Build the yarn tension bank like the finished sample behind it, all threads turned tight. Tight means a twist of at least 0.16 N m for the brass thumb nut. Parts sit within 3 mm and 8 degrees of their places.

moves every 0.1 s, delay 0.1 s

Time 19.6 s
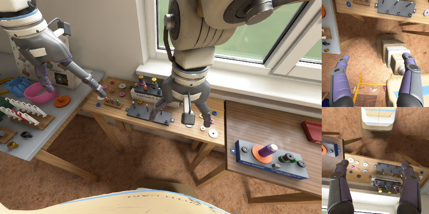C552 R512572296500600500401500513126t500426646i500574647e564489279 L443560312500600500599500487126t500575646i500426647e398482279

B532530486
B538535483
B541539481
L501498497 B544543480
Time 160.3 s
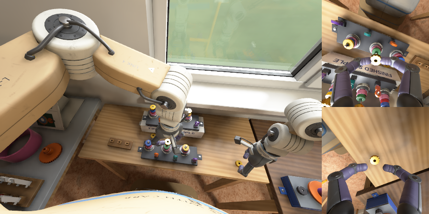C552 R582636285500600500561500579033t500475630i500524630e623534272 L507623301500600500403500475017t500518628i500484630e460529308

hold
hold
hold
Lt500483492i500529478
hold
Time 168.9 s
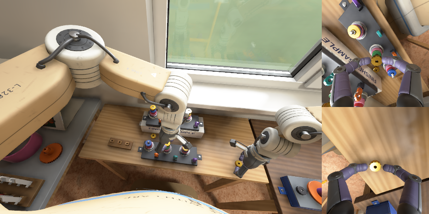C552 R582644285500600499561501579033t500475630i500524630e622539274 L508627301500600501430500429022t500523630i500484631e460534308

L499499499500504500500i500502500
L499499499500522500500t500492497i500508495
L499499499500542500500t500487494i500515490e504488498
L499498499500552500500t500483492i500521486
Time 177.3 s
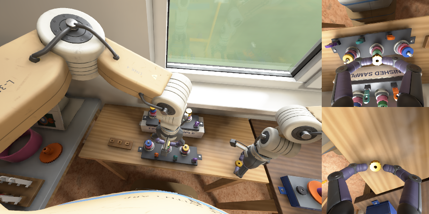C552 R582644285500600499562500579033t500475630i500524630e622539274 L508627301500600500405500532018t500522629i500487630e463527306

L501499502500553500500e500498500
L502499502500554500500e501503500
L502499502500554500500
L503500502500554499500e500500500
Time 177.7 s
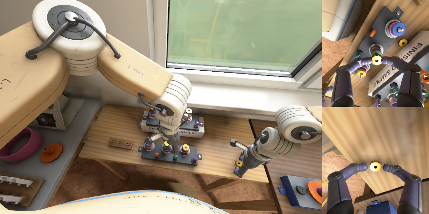C552 R582644286500600499562500579033t500475630i500524630e622540274 L507627301499600500458500591018t500521630i500486630e464525306

L504500501500554499500
L504500501501555499500e502502499
L505500501501554500500e501504501
L505500500500554500500e502504500
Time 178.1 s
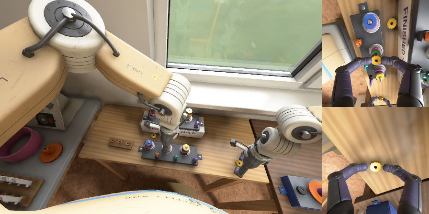C552 R582643285500600499561500579033t500475630i500524630e622539274 L507627301500600500535500593018t500519630i500485631e464524306

L505500499500554500500e503503499
L505500499500554499500e502500499
L505500498500554499500e501502500
L504500498500555499500e501503500
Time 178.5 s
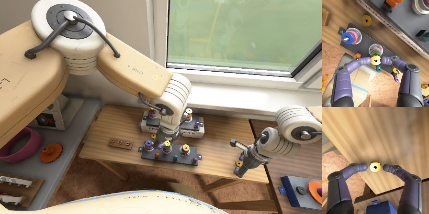C552 R582643285500600499561500579033t500475630i500524630e622539274 L507627301499600500591501540018t500518630i500484631e464524305

L504500498500555499500e501502500
L504500498500554499500e501502500
L504500498500554499500e502501499
L503500498500553500500e500503501
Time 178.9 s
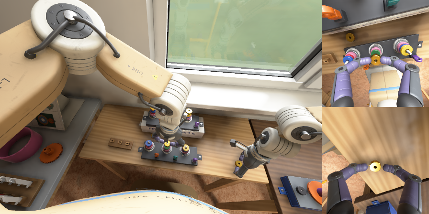C552 R582644285500600499561500579033t500475630i500524630e622540274 L507627301499600501588501453018t500518630i500484631e464524305

L503500498500554500500e500505501
L503500498499554500500
L503500498499554499500
L502500498500552499500i500531477
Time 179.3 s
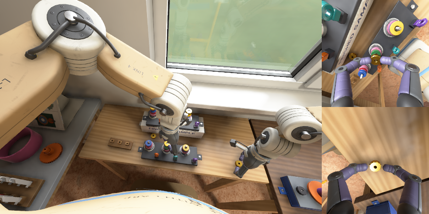C552 R582643285500600499561501579033t500475630i500524630e622539274 L507627301499600501538501408018t500519630i500484631e464524305

L502500498500533500500
hold
hold
hold
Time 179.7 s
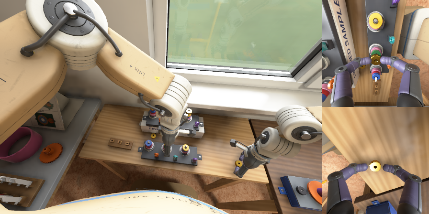C552 R582643285500600499561501579033t500475630i500524630e622539274 L507627301499600501489500401018t500519630i500484631e466521304

L502500498500497499500t500490495i500518491
L502500498500491499500t500500499i500501500
L502500498500473499500t500502500i500498500
L501500498500455499500t500504500i500496500
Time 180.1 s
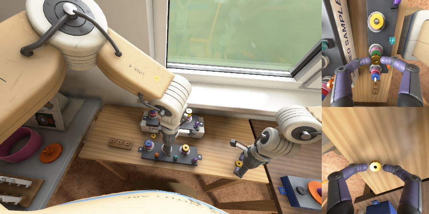C552 R582643285500600499561501579033t500475630i500524630e622539274 L508627301500600501499501400019t500520630i500483631e465522304

L499500498500446499500t500506500i500494499
L498499499500445500500t500503500i500494499
L498499499500446500500
L499499499500446500500t500499500i500499500
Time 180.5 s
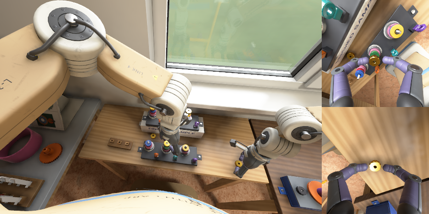C552 R582643285500600499561500579033t500475630i500524630e622539274 L508627301500600500569500428030t500524630i500477631e462528306

L499499499500446499500i500501500
L499499499501445500500
L499499498501445500500
L499499498500445500500e500508501
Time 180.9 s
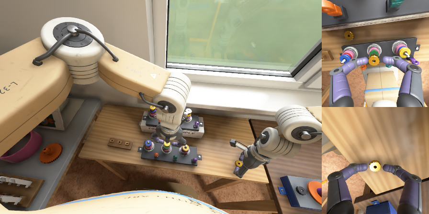C552 R582643285500600499561501579033t500475630i500524630e622539274 L508627301500600500600500499030t500523630i500477631e461534308

L499499499500446499500
L499498500500445500500e502500500
L499499499500445500500e503498499
L499499499500447500500e503496499
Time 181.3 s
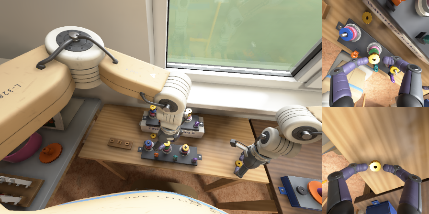C552 R582643285500600499561501579033t500475630i500524630e622539274 L508627301500600500576500565030t500523630i500477631e460534308

L499499499500446499500
L499499499501446499500e499501500
L499499499500446500500e501499499
L499498499500447500500e502498499
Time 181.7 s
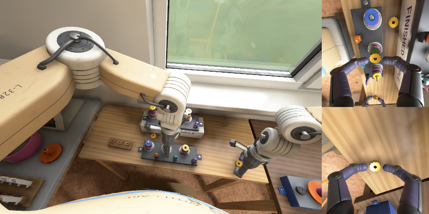C552 R582644285500600499562500579033t500475630i500524630e622540274 L508628301501600500507499600029t500523630i500477631e460535308

L499498499500445500500e502502500
L499499499500445500500e502502500
L499499499500446499500e501502501
L499498499500447499500e499498500
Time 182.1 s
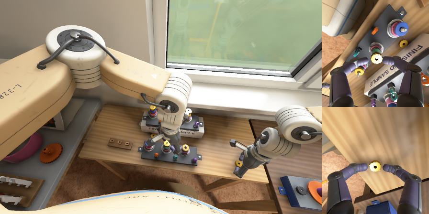C552 R582643285500600499561501579033t500475630i500524630e622539274 L508627301500600500433500574030t500523630i500477631e461534308

L499498499500446499500t500499500e501497500
L499499499500446500500e500500499
L500499499500446500500e500502499
L500499499500446500500e500502499
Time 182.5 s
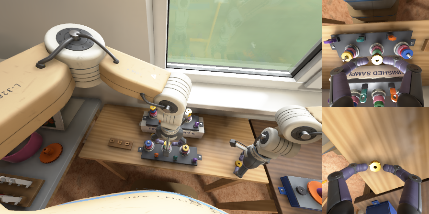C552 R582643285500600499561501579033t500475630i500524630e622539274 L508627301500600500400500495030t500524630i500477631e461534308

L499499499500445499500
L499499499501449499500e499507501
L499499499500468500500t500498500
L499499500500489500500t500499500
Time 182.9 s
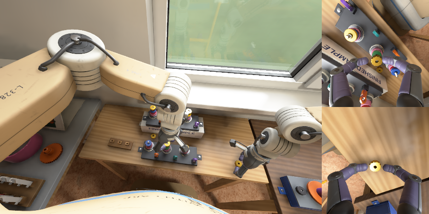C552 R582644285500600499561500579033t500475630i500524630e622540274 L508628301500600500426500432029t500523630i500477631e460536308

hold
hold
L499498499500503500500t500501500i500505500
L499498499500505500500
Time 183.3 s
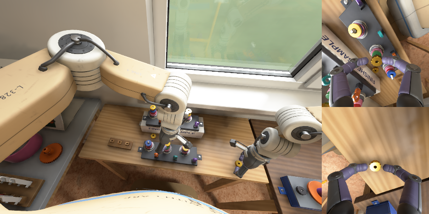C552 R582644285500600499561500579033t500475630i500524630e622539274 L508627301500600500433500425029t500523630i500477631e460536308

L499499499500504500500i500505500
Li500505500
Li500505500
L499499499500504500500i500505500
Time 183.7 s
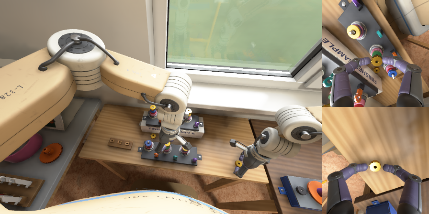C552 R582644285500600499561501579033t500475630i500524630e622539274 L508627301500600500430500429024t500524630i500483631e460536308

L499499499500523500500i500505500e504493499
L498499499500542500500t500493498i500508496
L498498499500552500500t500488495i500513492
L499498499500555500500t500488494i500514491e505486497
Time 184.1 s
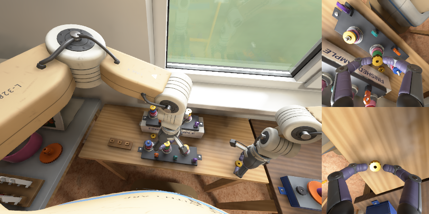C552 R582644285500600499561501579033t500475630i500524630e622539274 L508627301500600500411500454021t500524630i500486631e461533308

L500499499500553500500t500488493i500516489
L500498500500553500500t500486492i500519487
L500498500500554500500t500484491i500521485
L500498501500555500500t500483490i500524483
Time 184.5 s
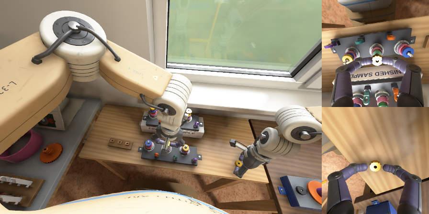C552 R582644285500600499561500579033t500475630i500524630e622540274 L508628301500600500405500532018t500522630i500487630e463529307

L501498501500555500500t500481489i500526481
L501498502501553500500e503498498
L502498502501554500500
L503498502500555500500i500526480e501503500
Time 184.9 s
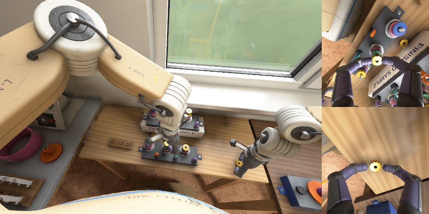C552 R582644286500600499561500579033t500475630i500524630e622540274 L507628301499600500457500590018t500521630i500486630e464525306

L503498502500554499500
L504498501500554499500e499502501
L504498501501554500500e502499499
L505498500501555500500e504500498
